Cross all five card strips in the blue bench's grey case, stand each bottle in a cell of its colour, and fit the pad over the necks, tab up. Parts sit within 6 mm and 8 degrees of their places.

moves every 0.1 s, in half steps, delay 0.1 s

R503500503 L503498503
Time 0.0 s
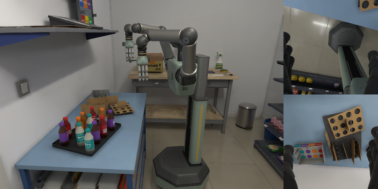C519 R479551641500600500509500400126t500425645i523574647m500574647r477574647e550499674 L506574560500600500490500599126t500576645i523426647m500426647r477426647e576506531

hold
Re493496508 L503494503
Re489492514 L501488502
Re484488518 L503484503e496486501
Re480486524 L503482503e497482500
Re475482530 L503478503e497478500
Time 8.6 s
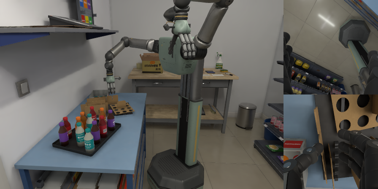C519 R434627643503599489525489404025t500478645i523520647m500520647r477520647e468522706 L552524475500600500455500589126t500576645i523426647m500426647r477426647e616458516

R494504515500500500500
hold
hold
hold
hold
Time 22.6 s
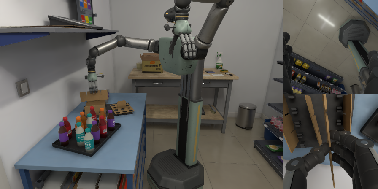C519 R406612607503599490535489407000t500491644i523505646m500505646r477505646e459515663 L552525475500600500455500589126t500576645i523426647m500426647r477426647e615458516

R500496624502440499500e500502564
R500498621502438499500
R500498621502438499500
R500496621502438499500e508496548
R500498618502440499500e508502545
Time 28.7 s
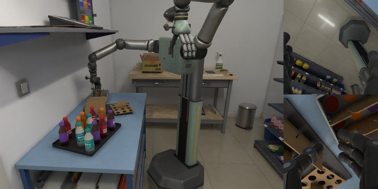C519 R397626647501600510517490598025t500478645i523520647m500520646r477520646e458524672 L552524475500600500455500589126t500576645i523426647m500426647r477426647e616458515

R493500449498436501500e497508464
R494500458498442501500e499510470
R493504457499462498500
R492508452500484500500
R494510458
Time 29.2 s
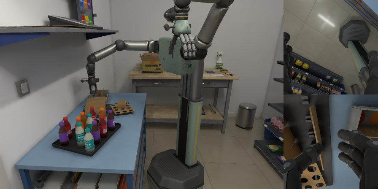C519 R395627634497600509474491596025t500478645i523520647m500520646r477520646e458527661 L552524475500600500455500589126t500576645i523426647m500426647r477426647e616458516

R496508470
R499502486
R503500497
hold
hold
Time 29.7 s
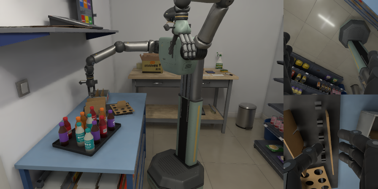C519 R394628629497600509474490596025t500478645i523520647m500520646r477520646e458529656 L552524475500600500455500589126t500576645i523426647m500426647r477426647e616458516

R512510506t500501500i500498500m500499500r500499500
R521522506501498502500t500505500i500495500m500496500r500496500
R519530505
R514530504i500495500m500496500r500496500
R508524504t500505500i500495500m500496500r500496500
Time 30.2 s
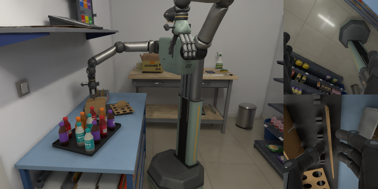C519 R397634630496599510474490596018t500482645i523516647m500517646r477517646e458531659 L552524475500600500455500589126t500576645i523426647m500426647r477426647e616458516

R504516502t500504500i500495500m500496500r500496500
Rt500504500i500495500m500496500r500496500
Rt500504500i500495500m500496500r500496500
Rt500504500i500495500m500496500r500496500
Rt500504500i500494500m500496500r500496500
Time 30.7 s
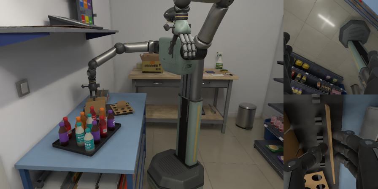C519 R397637630496599510474490596007t500487645i523509647m500512646r477512646e458532659 L552525475500600500455500589126t500576645i523426647m500426647r477426647e616458516

Rt500504500i500495500m500496500r500495500
Rt500504500m500496500r500495500
R501496502t500499500m500495500r500495500
R503488503t500501500i500498499m500501500r500499500
R503470503t500510495i500493497m500496498r500496498
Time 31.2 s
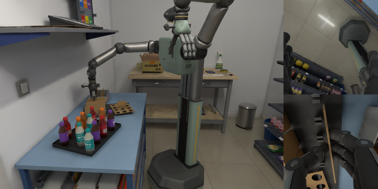C519 R397636630496599510474490596001t500488645i523506647m500507647r477507647e458531659 L552525475500600500455500589126t500576645i523426647m500426647r477426647e616458516

R503448507t500521490i500489495m500492496r500492496
R503428529500502503500t500526485i500486493m500488494r500487493
R500414554500504503500t500524486
R500420582498506504500i500485493m500488494r500486493
R499434607498508504500
